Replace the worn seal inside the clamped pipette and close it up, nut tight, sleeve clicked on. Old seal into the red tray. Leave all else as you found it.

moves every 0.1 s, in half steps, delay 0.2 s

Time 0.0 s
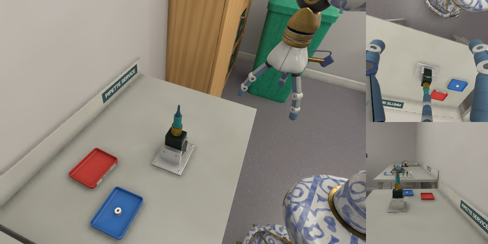C543 R566589377500600500441500419142t500418647i571541647m429541647e631516327

hold
B503501503
B511503512
B521507524
B529510535
B535513541
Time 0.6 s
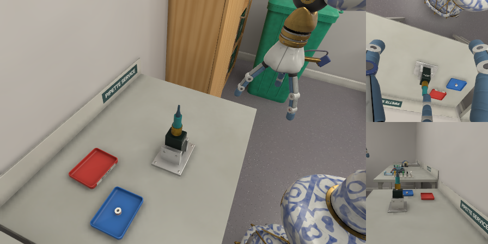C543 R562588376500600500443500418142t500418647i571541647m429541647e629516328

B539514545
B539514545
B535512541
B529510534
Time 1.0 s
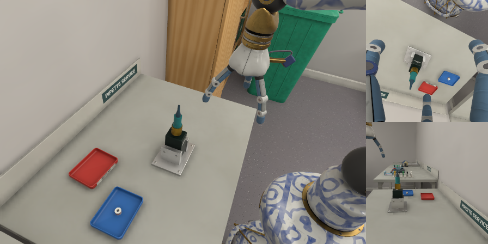C543 R542589370500600500452500412142t500418647i571541647m429541647e612516330

B521507525
B511504513
hold
hold
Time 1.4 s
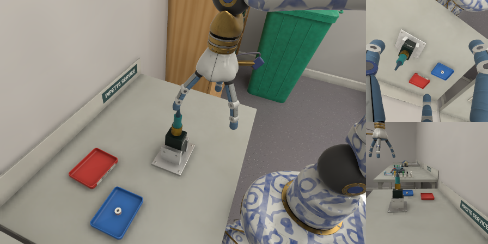C543 R522589362501600500463500407142t500418647i571541647m429541647e598516330

hold
hold
hold
hold
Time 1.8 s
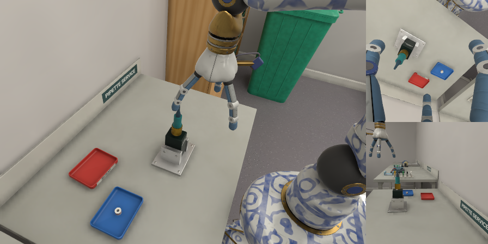C543 R522589362500600500463500407142t500418647i571541647m429541647e597516330

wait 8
R498500504500502500500
R488500517500516500500t500506500i495497500m505497500
R475500533500532500500t500512500i490494500m510494500
R457500553500538500500t500511500i490494500m510494500
R445500570500538500500t500509499i491495499m509495499
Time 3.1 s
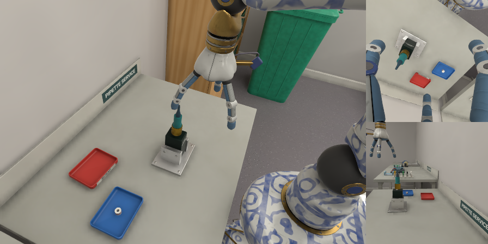C543 R521589363500600500458500409142t500420647i569540647m431540647e595516330

R444512572500538500500t500506500i491495500m509495500
R452524564501538503500t500505500i490495500m510495500
R466544546501538503500t500506500i490494500m510494500
R479558528502538501500t500507500i490494500m510494500
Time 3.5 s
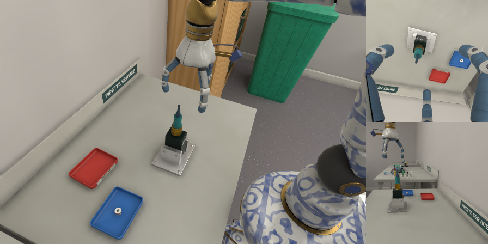C543 R511590377501600499434500425115t500434647i556532647m444532647e579518335

R491554511502538501500t500508500i490494500m510494500
R497538501501536503500t500508500i490494500m510494500
R500520500499522502500t500508500i490494500m510494500
Rt500508500i490494500m510494500
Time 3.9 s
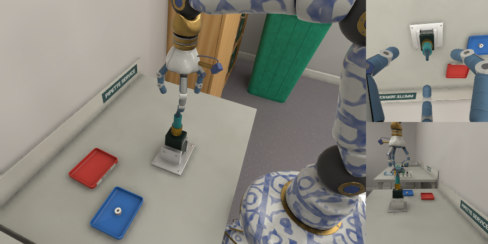C543 R505601384501600500415501447090t500442647i544525647m456525647e571521338

Rt500508500i489494500m511494500
Rt500511500i494497500m506497500
Rt500512500i495497500m505497500
Rt500512500i497498500m503498500
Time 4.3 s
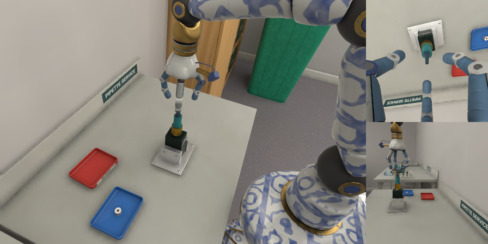C543 R505603384500600499410500456065t500452647i532518647m468518647e570522338

Rt500503499i496497499m504497499
Rt500515495i480488491m520488491
R500506500500506500500t500504500i499500500m501500500
R503526499500520500500t500509498i491495496m509495496
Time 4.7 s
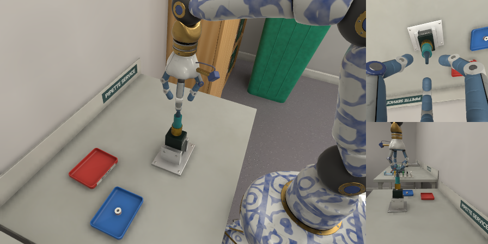C543 R505603384500600500410500456049t500465647i527516647m473516647e570522338

R503548499500532500500t500496503i506504504m494504504
R501570498500538500500t500501502i503502503m497502503
R499576497500538500500t500502502
R500562500500538500500t500507498i492495497m508495497
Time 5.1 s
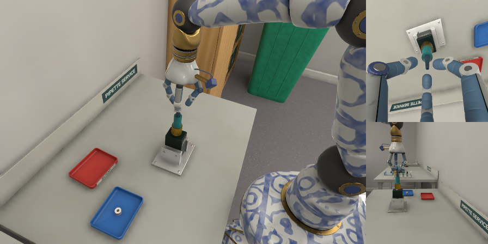C543 R506609384500600500405500468029t500473645i517510644m483510644e569522338

R502540501500534500500t500502500i501500500m499500500
R502518501502520501500m498501500
Rm495503502
R500500500500500500500m498501501
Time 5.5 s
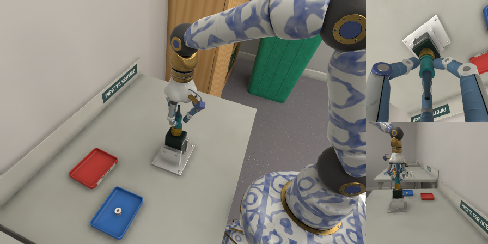C543 R506622384500600500400500496027t500476646i517510645m482510645e564524338

Rt500504500i497498500m503498500
Rt500506500i496498500m505497500
Rt500506500i496498500
Rt500506500i496498500m505498500
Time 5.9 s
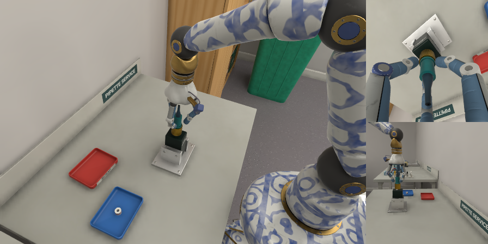C543 R506623384500600500400500499033t500476647i521512647m479512647e564524338

Rt500506500i496498500m505497500
Rt500501500i495497500m501500500
Rt500508496i490494495m510494495
Rt500518490i478487486m523487485
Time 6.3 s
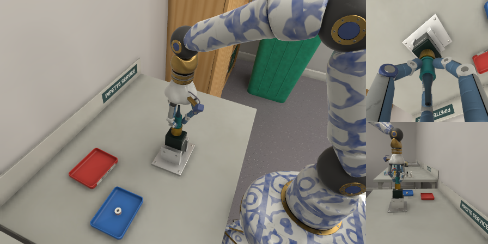C543 R506623384500600500400500499022t500483648i517510647m483510648e564524338

Rt500524486i473484480m529483479
Rt500520489i478487485m525486484
Rt500521488i476485483m527485482
Rt500523486i473483480m530484479
Rt500526484i470482476m532482475
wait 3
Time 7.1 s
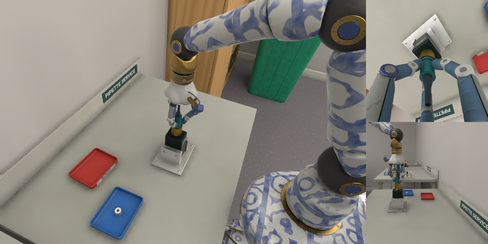C543 R506623384500600500400500499018t500484646i515509646m484508646e563524338

hold
R500496500
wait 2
R500490500
R500486500
R500482500
R500484500
R500480500500504500500
R501468498500508500500
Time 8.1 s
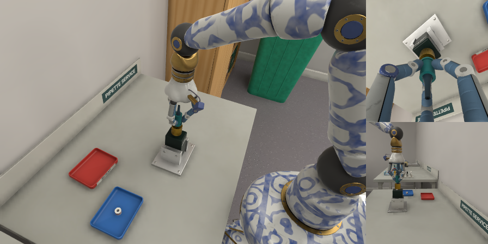C543 R506621384500600500400500499018t500485646i515509646m485509646e564524338

R501446498500520500500
R500426500500532500500
R502418496498538499500
R501420487498538499500
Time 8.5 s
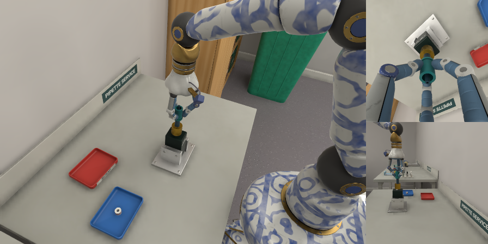C543 R506613384500600500400500507018t500484646i515509646m485509646e567523337

R502440470500538500500
R504466447500538500500
R506490422499538497500
R507506405499538497500
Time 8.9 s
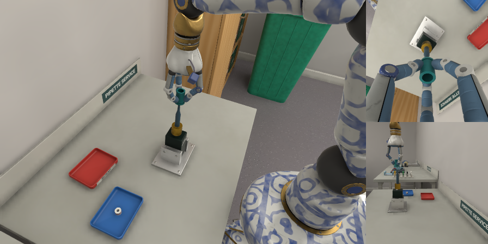C543 R506598382500600500405500532018t500485646i515509646m485509646e573520334

R506522402500538500500
R505538408500540500500
R505560430498540499500
R502580451497538501500
